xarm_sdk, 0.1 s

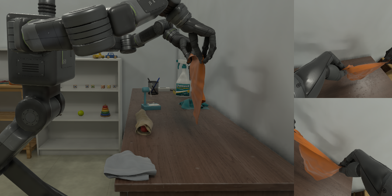R 589 -199 1093, 17 8 -98, 98 7 18, 0, tips 14 42 125, 25 50 126, 4 48 126, -13 47 121, -27 49 109. L 591 18 1092, -2 -67 -74, -100 -3 5, 0, tips 14 -42 124, 17 -53 126, 3 -48 125, -13 -47 122, -27 -49 110. Base. Camera 374 -993 1108, 4 98 -18, 100 -3 1
right.set_servo_cartesian([589.0, -199.4, 1093.1, 169.8, -3.9, 95.0])
right.set_gripper_position(0)
right.move_thumb(14.5, 42.2, 125.2)
right.move_index(24.5, 49.6, 125.5)
right.move_middle(3.7, 48.3, 126.0)
right.move_ring(-12.8, 46.8, 121.1)
right.move_little(-27.4, 49.0, 109.5)
left.set_servo_cartesian([590.9, 18.1, 1092.4, 176.2, -41.9, -85.9])
left.set_gripper_position(0)
left.move_thumb(14.0, -41.8, 124.2)
left.move_index(17.4, -52.7, 126.1)
left.move_middle(3.2, -48.2, 124.9)
left.move_ring(-12.5, -46.6, 121.8)
left.move_little(-27.1, -49.2, 109.6)
base.move(0.0, 0.0, 0.0)

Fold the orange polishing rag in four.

right.set_servo_cartesian([588.9, -199.6, 1093.1, 169.8, -3.9, 95.0])
right.move_thumb(17.4, 65.5, 115.9)
right.move_index(19.2, 37.3, 120.3)
right.move_middle(4.6, 41.6, 122.7)
right.move_ring(-12.8, 46.7, 121.1)
right.move_little(-27.3, 49.0, 109.5)
left.set_servo_cartesian([590.8, 18.7, 1093.4, 172.0, -48.3, -80.9])
left.move_thumb(17.5, -62.0, 115.3)
left.move_index(19.3, -36.7, 120.0)
left.move_middle(4.3, -44.3, 122.6)
left.move_ring(-12.6, -46.6, 121.8)
left.move_little(-27.5, -49.6, 109.5)
